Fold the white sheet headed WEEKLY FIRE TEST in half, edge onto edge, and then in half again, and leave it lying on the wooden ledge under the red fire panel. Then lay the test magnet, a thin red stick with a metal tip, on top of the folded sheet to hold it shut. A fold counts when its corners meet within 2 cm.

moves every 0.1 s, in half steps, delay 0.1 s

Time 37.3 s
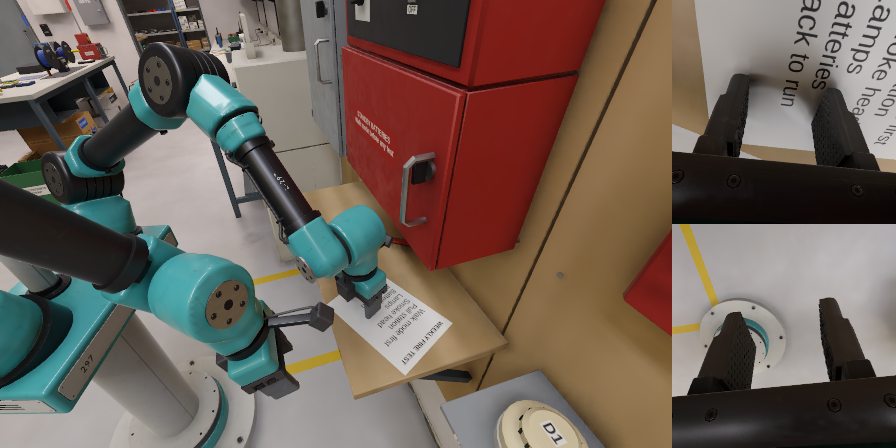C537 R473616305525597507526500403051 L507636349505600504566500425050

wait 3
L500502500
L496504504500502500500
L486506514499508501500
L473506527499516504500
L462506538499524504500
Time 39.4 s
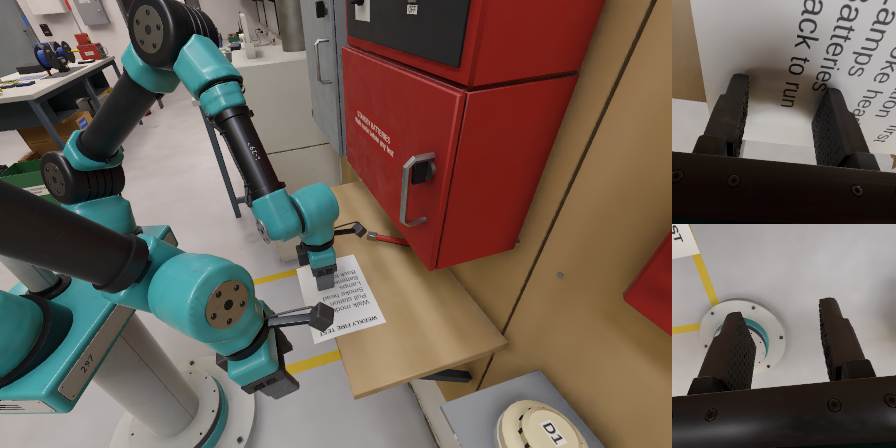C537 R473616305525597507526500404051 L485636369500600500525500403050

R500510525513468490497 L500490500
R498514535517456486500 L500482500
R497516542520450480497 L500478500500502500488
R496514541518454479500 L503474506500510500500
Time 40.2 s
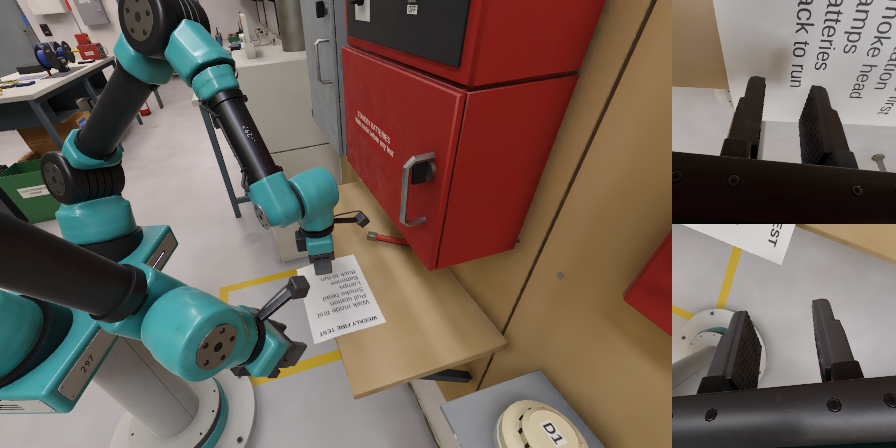C537 R473621320535583545574505433042 L486628372501600501509501400028

R495520561524472456497 L515484555504588499489
R497522562521482451500 L517484557504596499500
R498524564513490448497 L517484559504600499489
R498524561502496445500 L517484557504598499500
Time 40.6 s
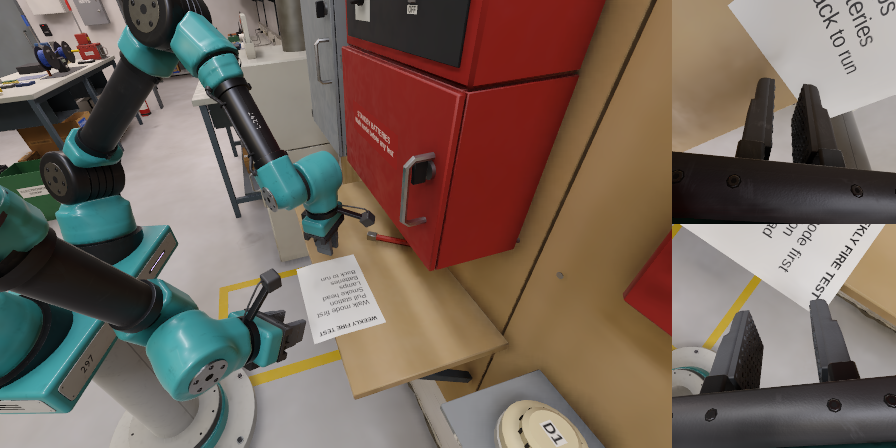C537 R472625333550559563583488446036 L490624384504600503445505416013

R500522559493500442500 L517486554504592499492
R500524559479504439500 L514486548504582499500
R498524555468506439495 L510490535503562497500
R497522551461508443500 L507494518501532499500
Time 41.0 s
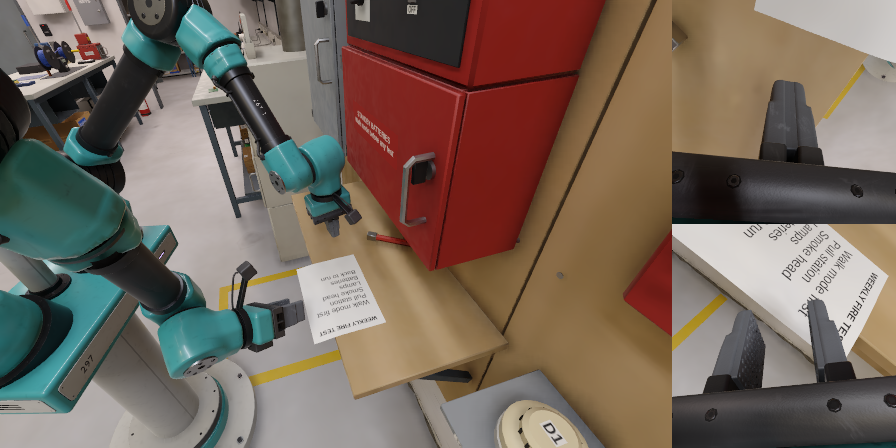C537 R472630345571539558569448450031 L493621395507600503406507466000

R497520545458510446500 L503498506
R498518544454512447500
R498516541451512450497 L500500500500500500500
R498516538448514453500
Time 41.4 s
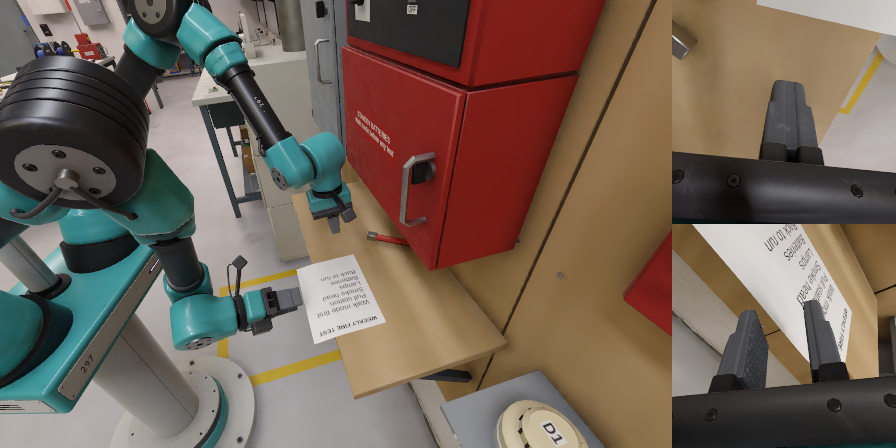C537 R471635355588524541538413470028 L493621396507600503404508474000

R498514533452516457500
R498510527462514464500
R504506521473510476497
R524504516487504490500
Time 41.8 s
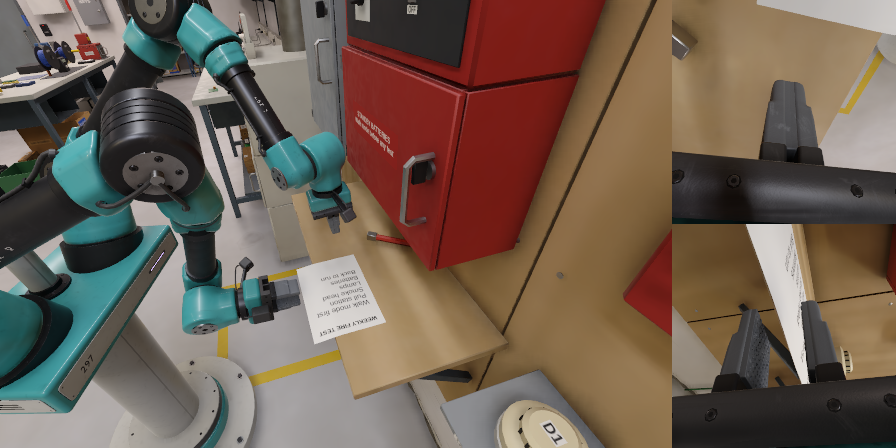C537 R471637361596509527510400499025 L494621396507600503404508474000

R541504513497502497500
R544502510
R538502510
R521500504
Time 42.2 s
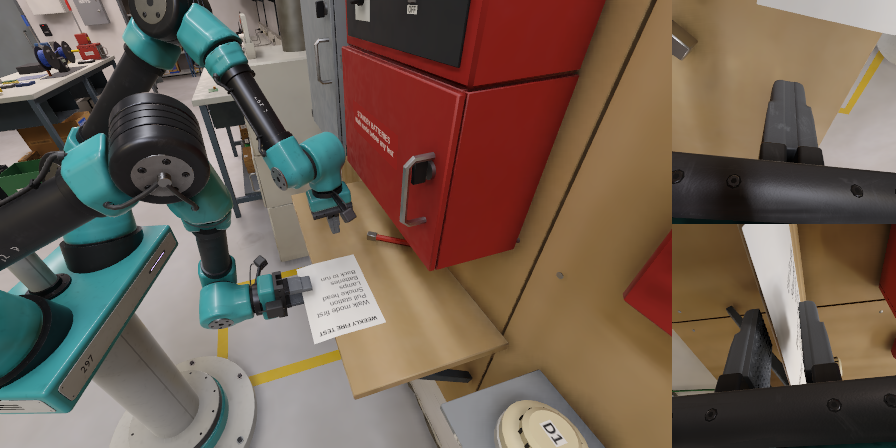C537 R479638364597507525506400502025 L493621396507600503404508474000

hold
hold
R500500500500500500491
R500500500500500500476
hold
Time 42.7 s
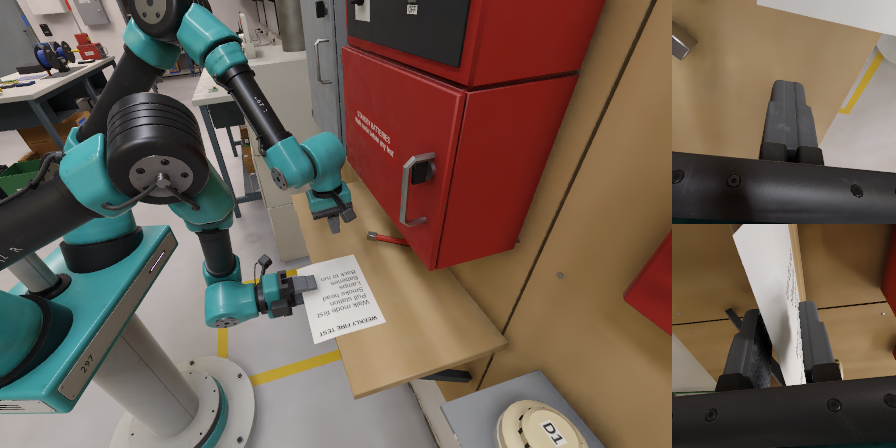C537 R481638364597507525507400502022 L494621396507600503404508474000

hold
hold
hold
hold
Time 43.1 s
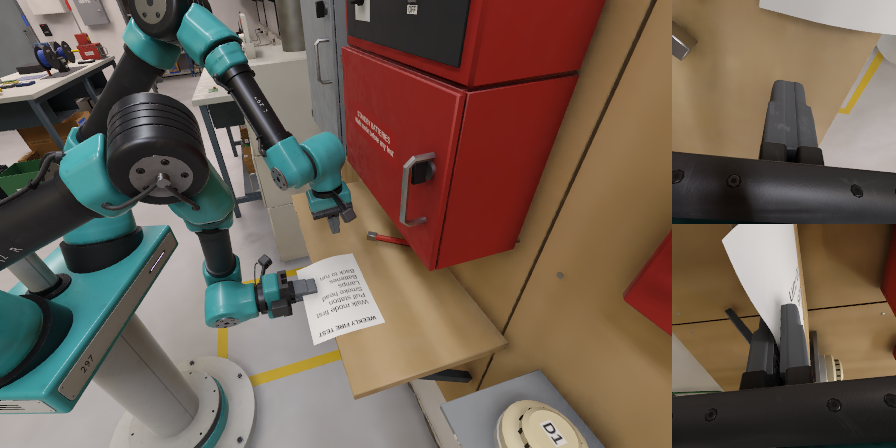C537 R481638364597507525507400502002 L494621396507600503404508474000

R500498500
R500490500504498501500
R500480500508498503500
R501476501516500504500
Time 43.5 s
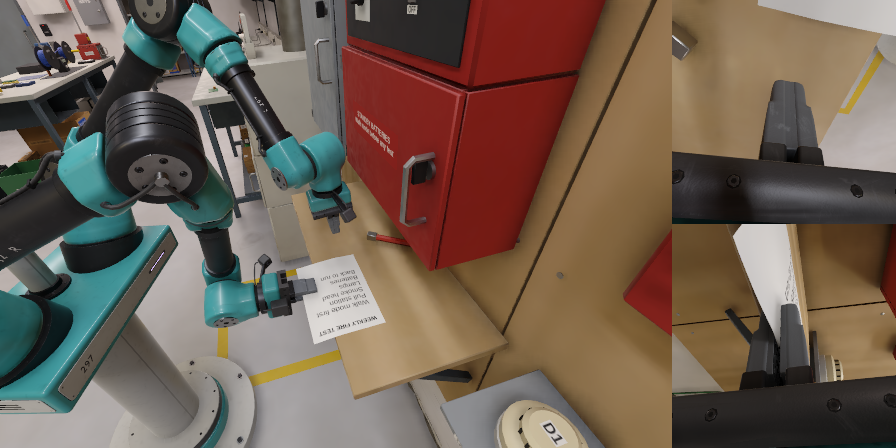C537 R481637364596507526507400501002 L494621396507600503404508474000

R504476501525502506500
R511482500540504509500
R520488500554504512500
R528492500569504516500
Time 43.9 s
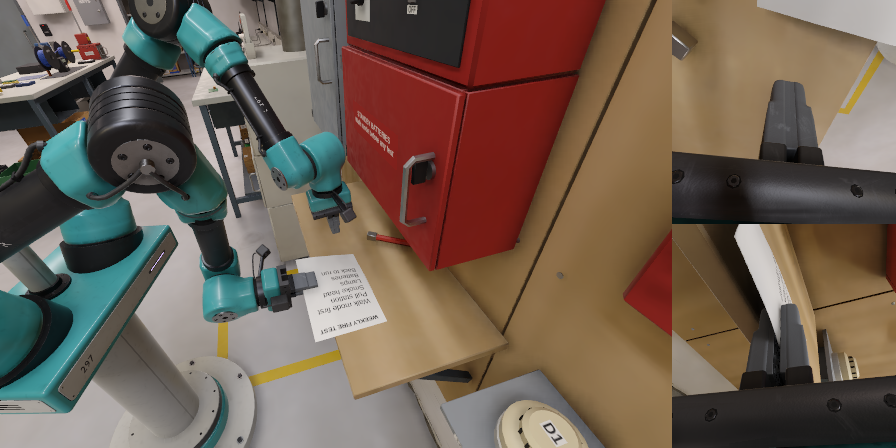C537 R482632364596506526511402481002 L494621396507600503404508474000

R537492497582502517500
R540490492593502520500
R538488487602502523500 L501500496
R533488482605502523500 L507500482
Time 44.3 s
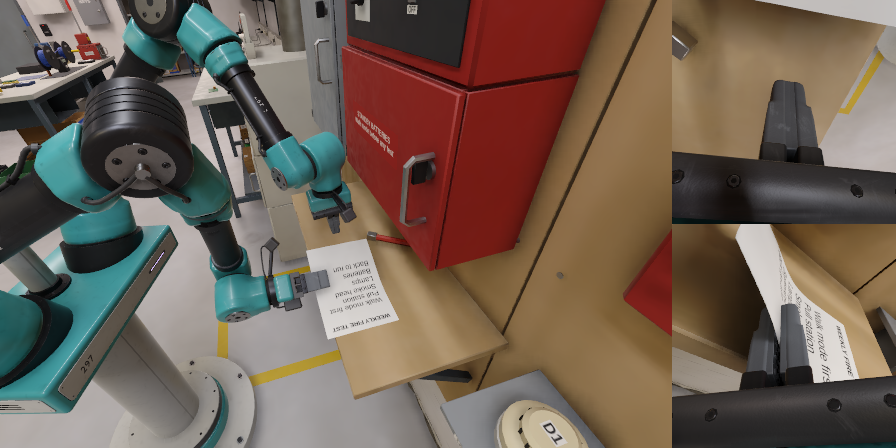C537 R489630364596503526521432430002 L494621396507600503404508474000

R526490477606500522500 L514498463
R516494473607498520500 L523496446
R510500470606496519500 L529498435
R507506473605494517500 L531498429
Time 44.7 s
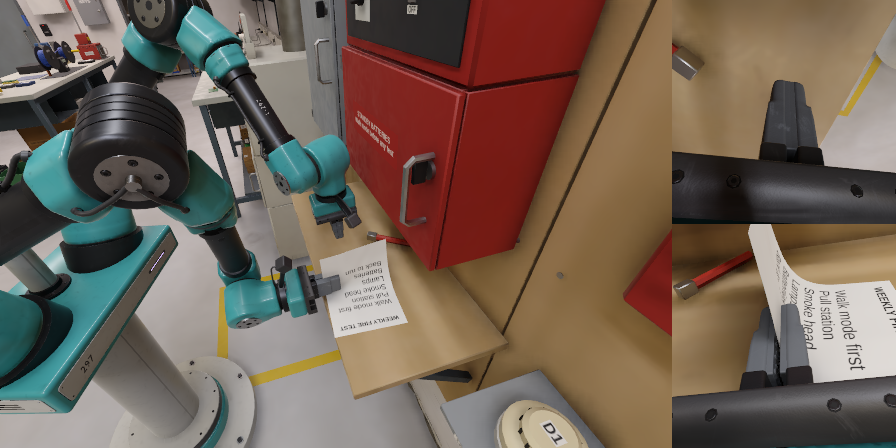C537 R495628359597498526526505404002 L496620389507600503404508474000

R506508475605492517500 L531496429
R506508477606490519500 L531494429
R506506480605488517500 L531496427
R504506487598488516500 L531498427
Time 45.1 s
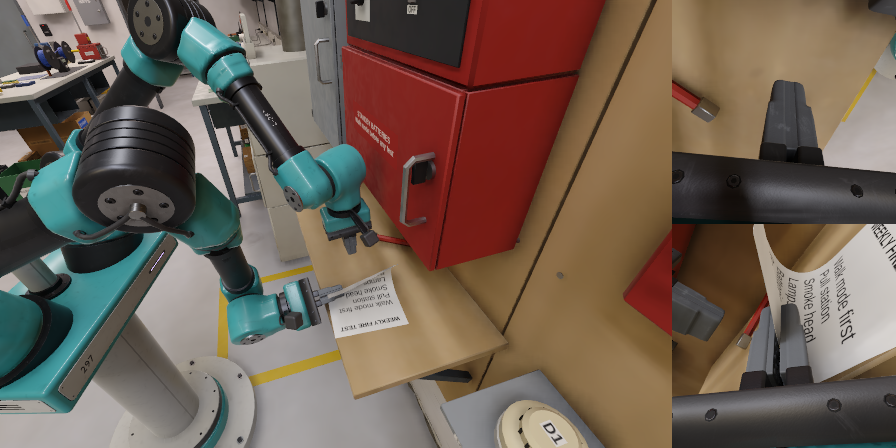C537 R496630353596490526525574438002 L503620374507600503404508474000

R501506493583488513500 L530500431
R500506497565490512500 L523512452499500499500
R500504497549492510500 L511526475
R500502500528494511500 L503536494
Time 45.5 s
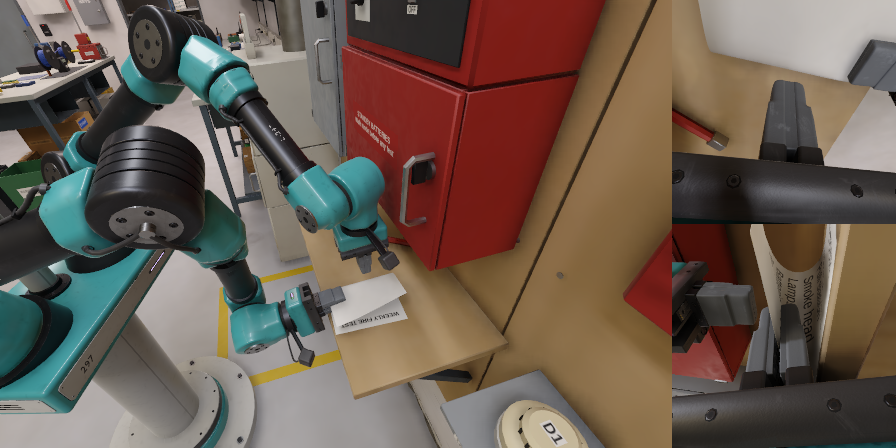C537 R497631352595483525519598491002 L509619360507600502404508474000

R500504500510498513500 L500538500
R500504500500500517500 L499534501
R500504500494500520500 L500526500
R500506500494500523500 L500522500
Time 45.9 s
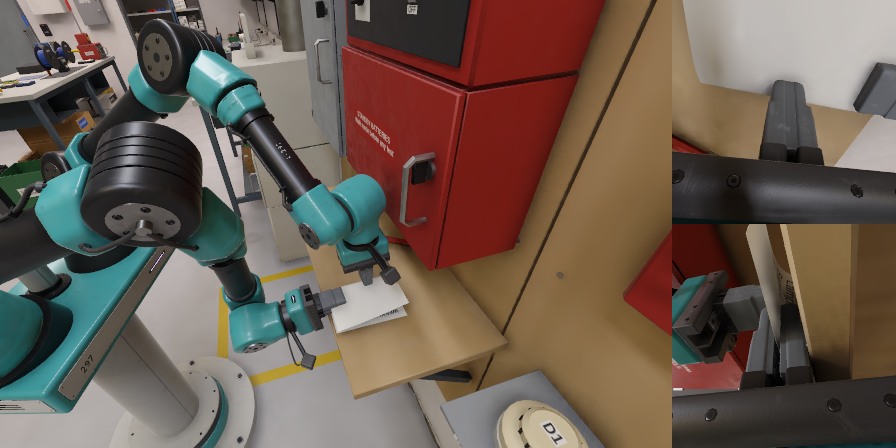C537 R497632351596489526509599508002 L509628359508600502404508474000

R501506501494500523500 L500520500
R500504500494500523500 L500518500
R499504499493500524500 L500518500
R500504500494500523500 L500518500
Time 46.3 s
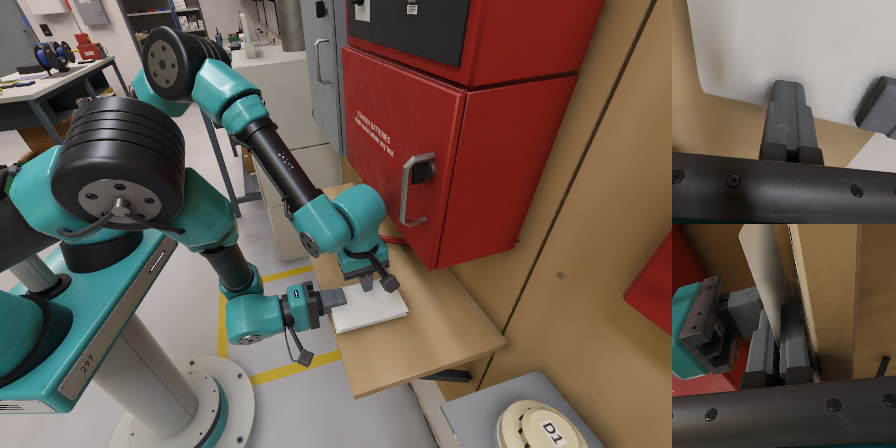C537 R497633351596506526493600504002 L509632359508600502404508474000

R500504500494500520500 L500514500
R500502500494500517500 L500512500
R499500501497500514510 L500512500
R500498500499500510508
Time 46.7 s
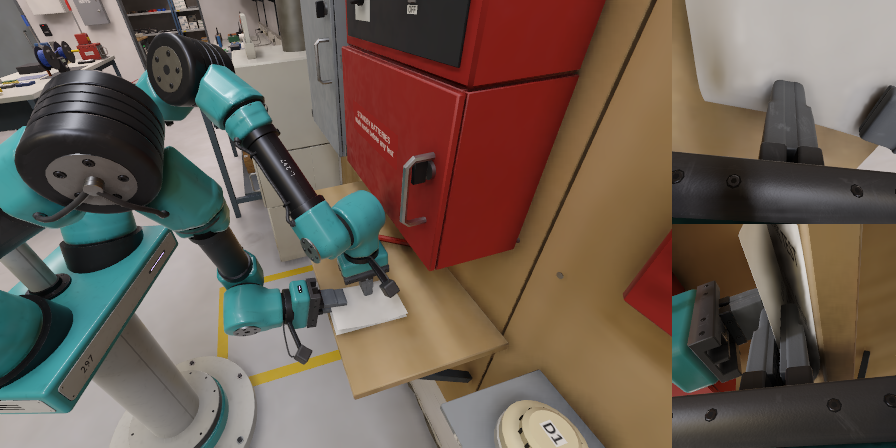C537 R497634351594521525478598499002 L510635359508600502404508474000

R500496500
R500498500500500500500
R500496500
R487494496
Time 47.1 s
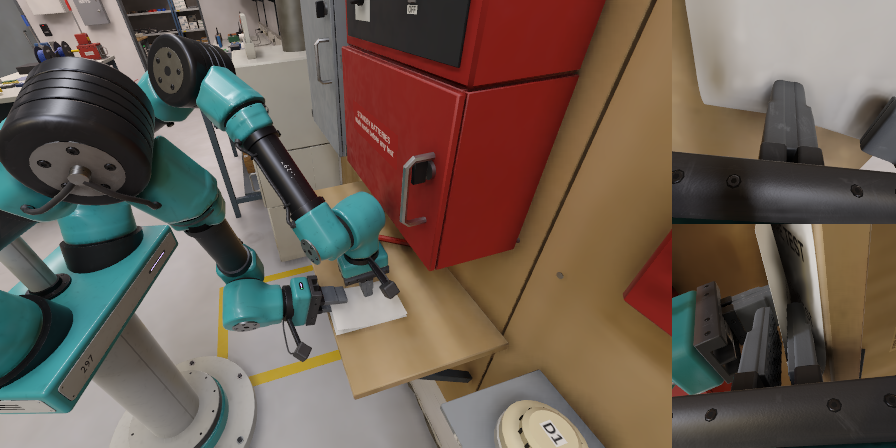C537 R497633351594525525474597499010 L510636359508600502404508474000

R472492491
R460490488
R452486488499500499491
R460482497496498499500
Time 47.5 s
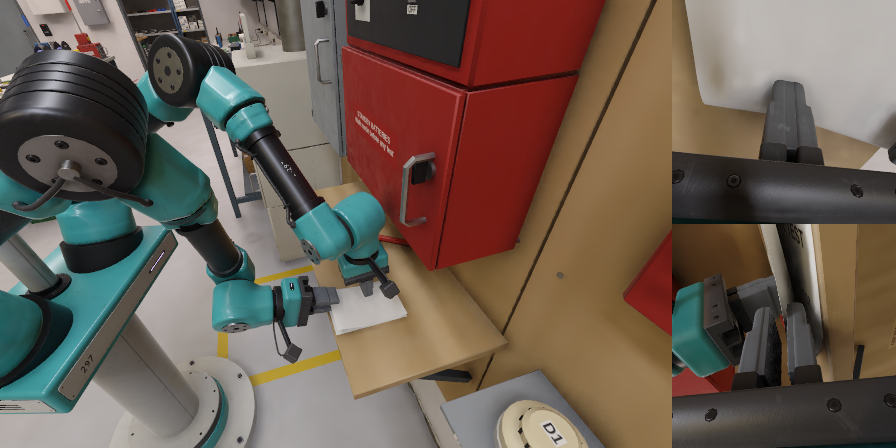C537 R491631350594525525475597499010 L510636359508600502404508474000

R476476510492498497500
R496476518492498497500
R511480523
R524490521
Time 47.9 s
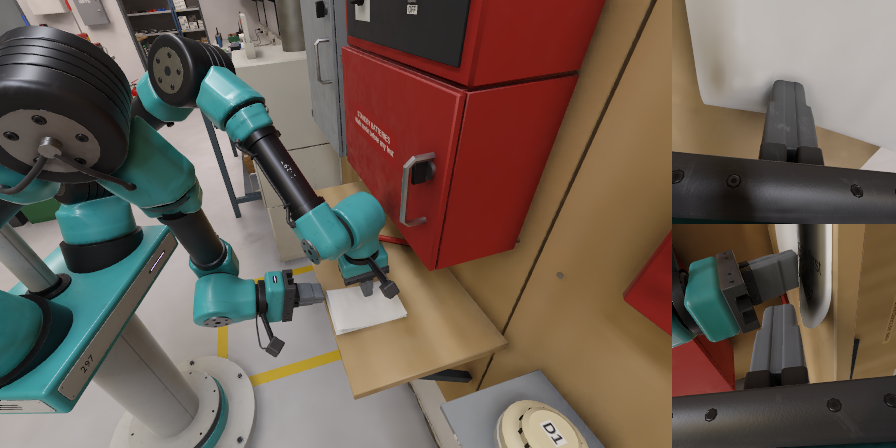C537 R486627351594525525476597494000 L510636359508600502404508474000

R531504517
R528520511
R518530507
R510532501
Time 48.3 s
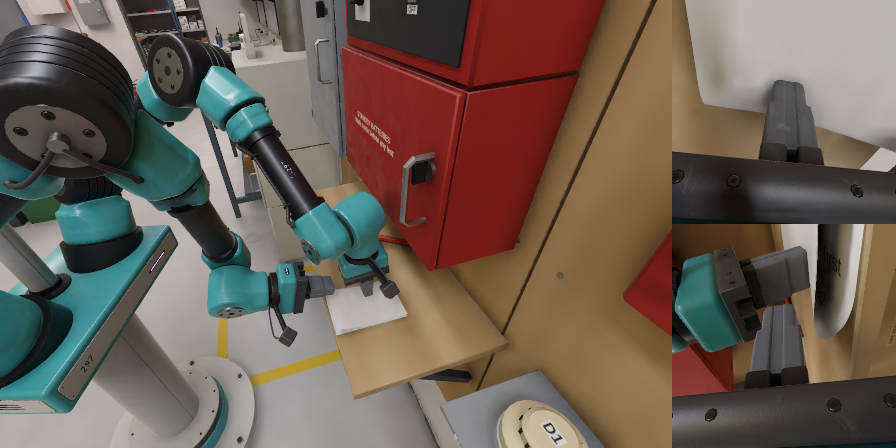C537 R491627355594525525476597493000 L510636359508600502404508474000

R504530499
R503526500
R501520501
R500512500
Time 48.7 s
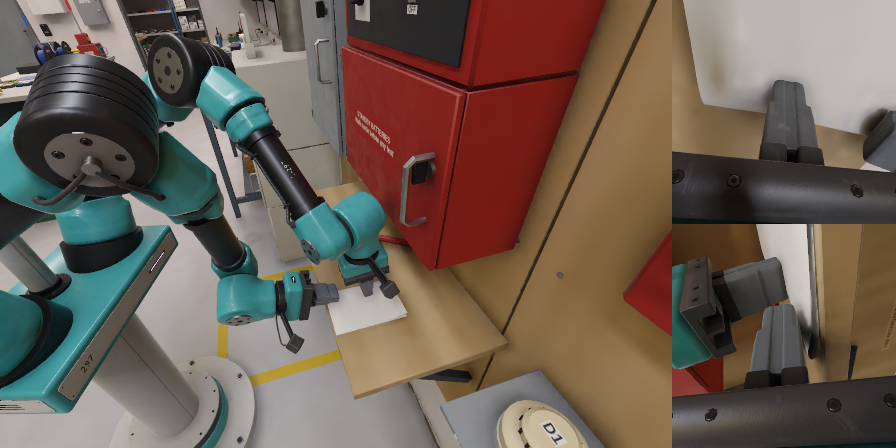C537 R493634355594525525476597493000 L510636359508600502404508474000

hold
hold
hold
L500496500
L499486499500500500522
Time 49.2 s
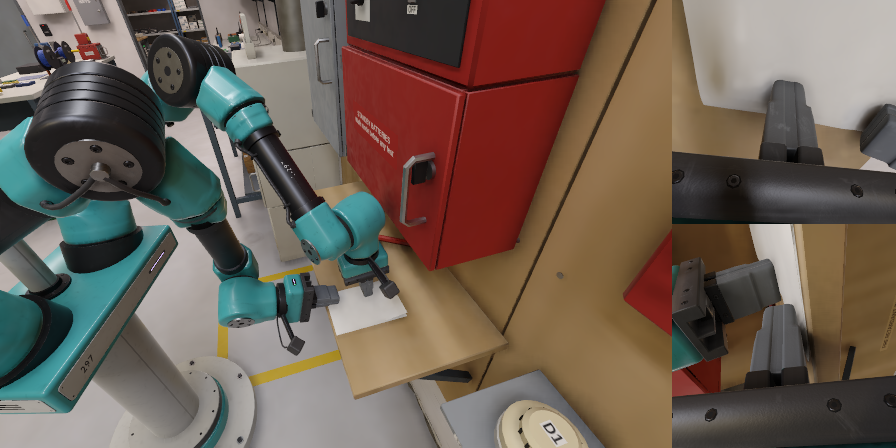C537 R493635355594524525477597494000 L510636359508600502404508474000

L497472486500500503500
L493468467500500506540
L489482441497502508535
L486504429497502511500
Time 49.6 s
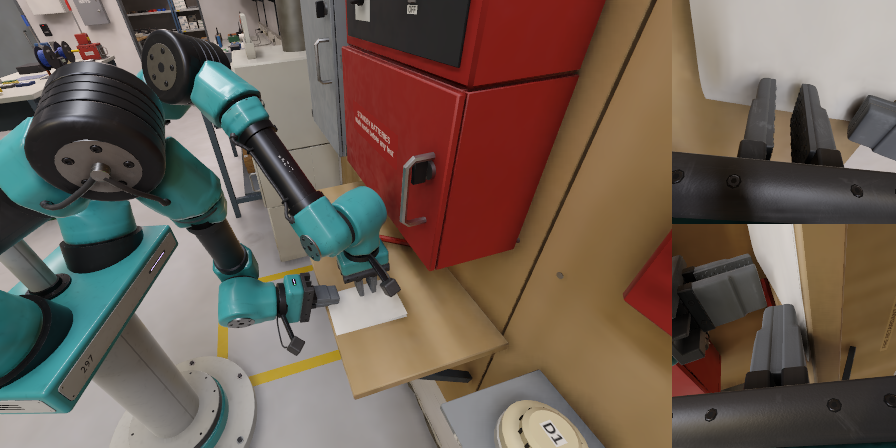C537 R493635355594524525477597494000 L509631356506600502404506474020

R500500500 L490526448
R500496500 L497536480499500504500
R500484500 L500526497499500501500
R494474497500500500511
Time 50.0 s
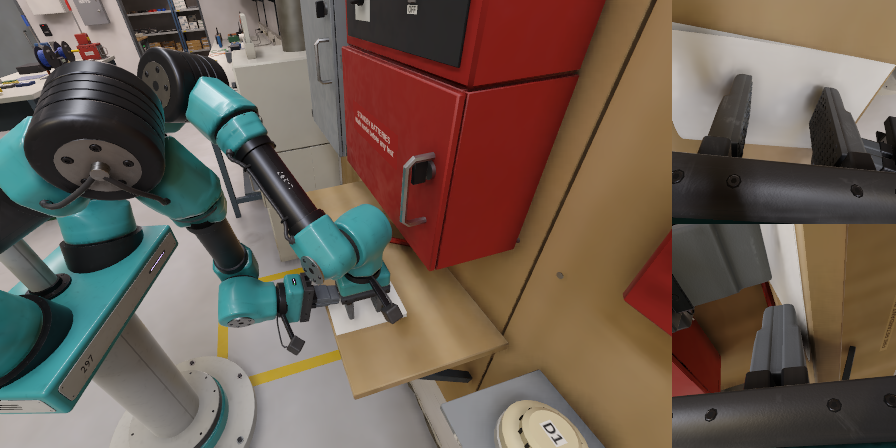C537 R493634355594524525476597494000 L507635345500600500403500475046

R466476489
R441484480493498499514
R448490473460492486500
R469498472425484476503
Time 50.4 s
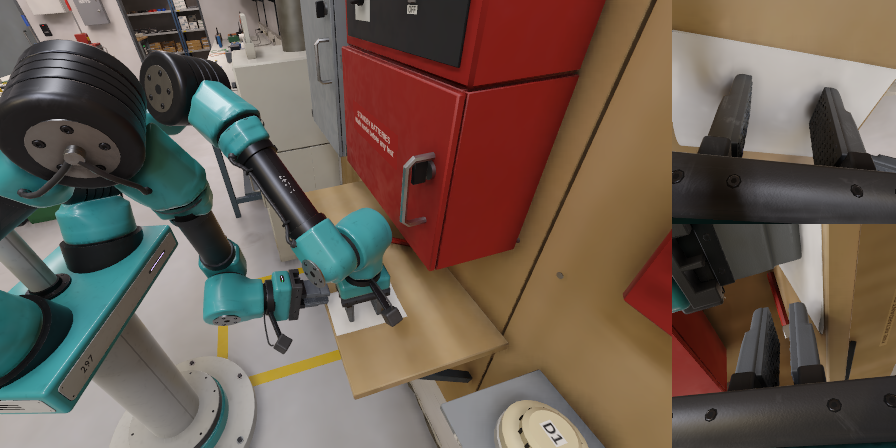C537 R486630353594525525477597491014 L507636345500600500403500475046

R482502470405480470500
R487502467401480468503
R490502467403480467500
R489502469403478467500
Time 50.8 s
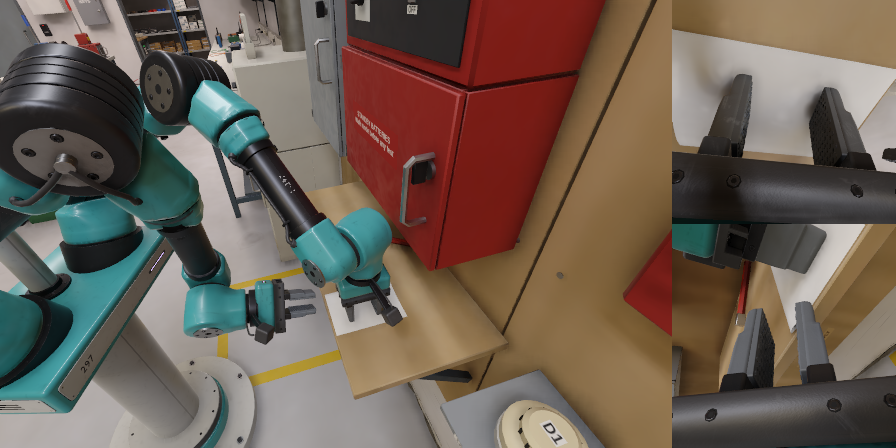C537 R481629346595521523500575433020 L507636345500600500403500475046

R492504469401478468500
R492504469401480468506
R496502470403482470500
R497502472401484471504
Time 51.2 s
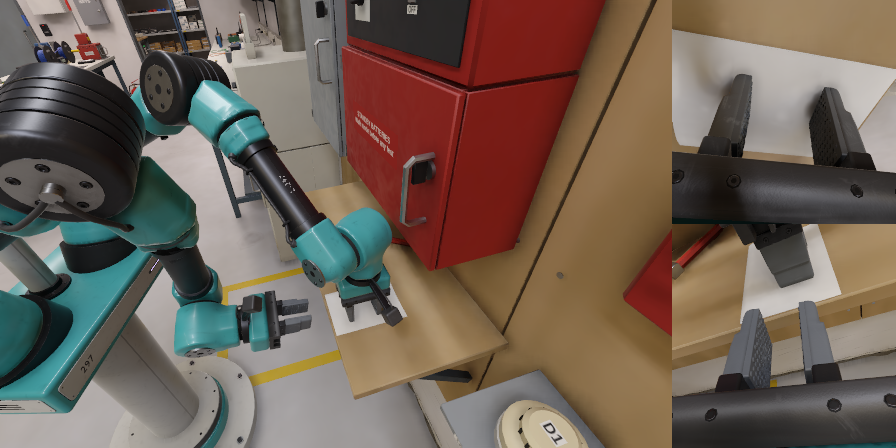C537 R479630340595516525524509403026 L507636345500600500403500475046

R499502473401484471500
R500504472400486473500
R500502472401486471503
R500502472401484471500
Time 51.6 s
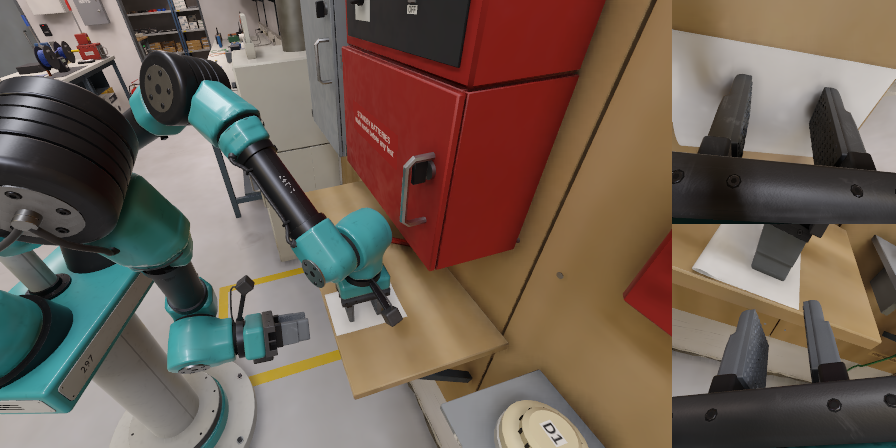C537 R478631334596515525529437428030 L507636345500600500403500475046

R502502473405486473503
R503504477417488476500
R501502484438490483500
R500502492469496491500
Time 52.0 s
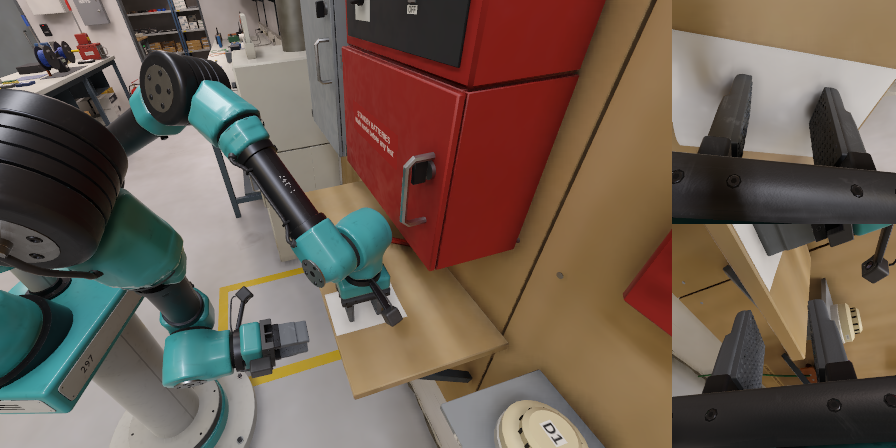C537 R479631328596514526517402490036 L507636345500600500403500475046

hold
R500500500
hold
hold
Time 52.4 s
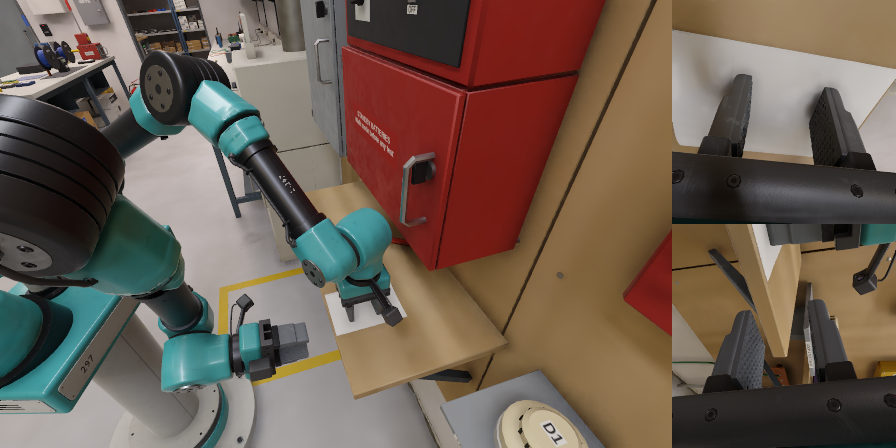C537 R479631327596514526513401504036 L507636345500600500403500475046

L500504500500498500500
L500504500500488500500
L500502500500470500500
L500502500500452500500
L499504501500438500500
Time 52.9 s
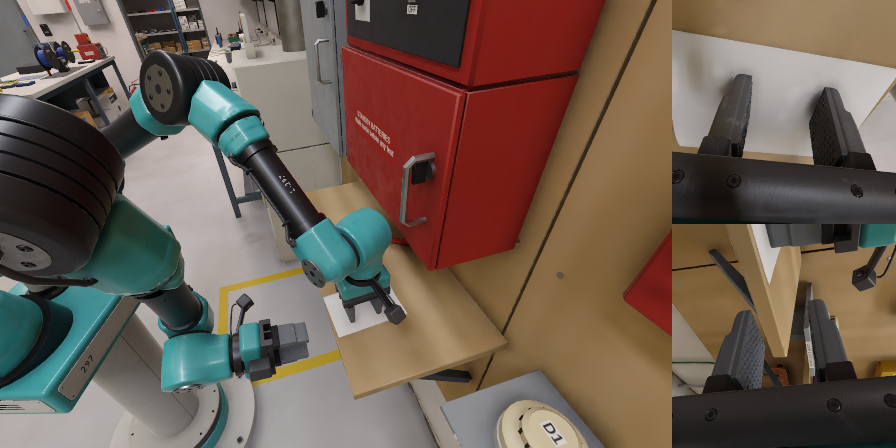C537 R479631327596514526513401503036 L507636345500600500406500465046

L499504501500430500500
L500502500501426501500
L500502500501428501500
L500504500501428499500
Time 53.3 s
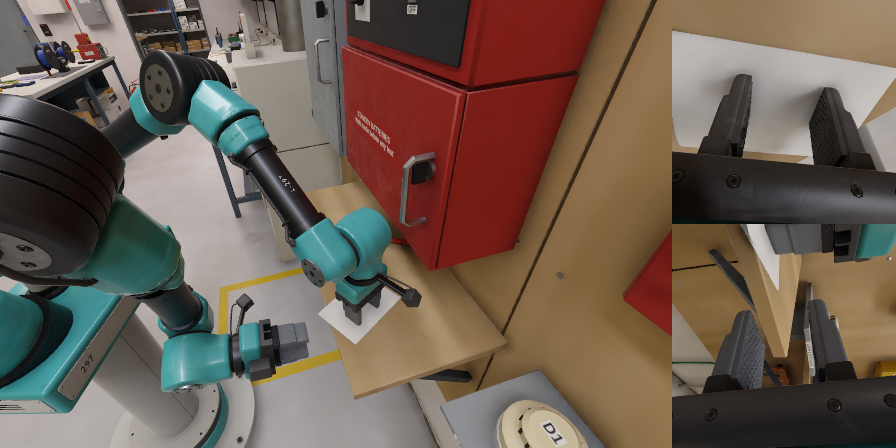C537 R479631327596514526513401503036 L507636345500600500434500425046

L501504501501426499500
L501502501500426500500
L497502503500434500500
L489502506501448499500
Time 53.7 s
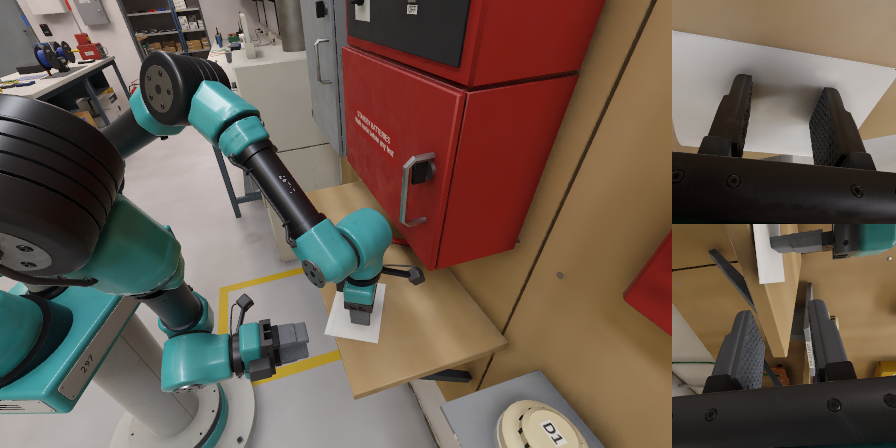C537 R479631327596514526513401503036 L507636345500600500482500402046

L479502510501462499500
L467502515500466500500
L459502518500472500500
L457502520501480501500
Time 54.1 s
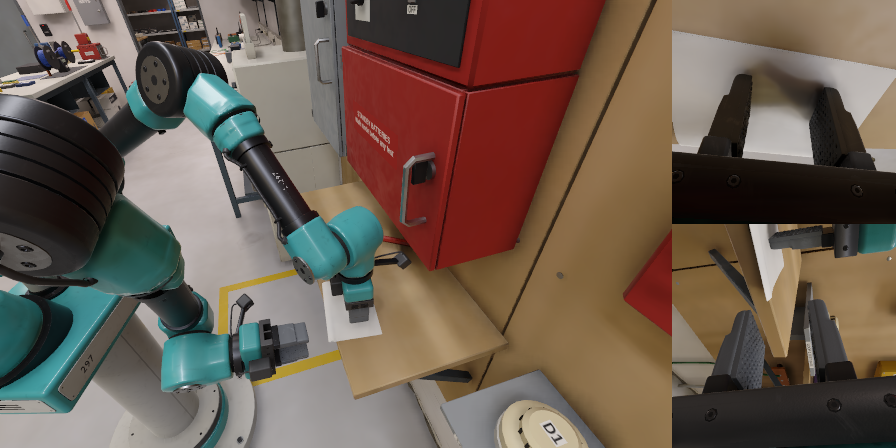C537 R479631327596514526513401503036 L502636347501600500515500401046

L465502515501486501500
L476502510
L486502506500498500500
hold
